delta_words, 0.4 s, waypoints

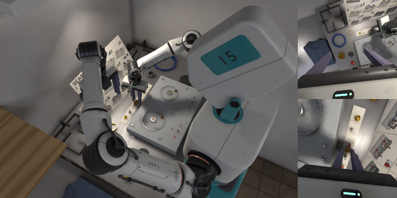R -79 1002 713, 0 100 0, -93 0 36, 27. L -176 677 470, 0 100 0, 60 0 80, 128. Base. Camera 1032, -1 81 58, 100 1 0

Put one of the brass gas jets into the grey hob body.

R down 13 near 1 ccw 1 L right 0 B500500500
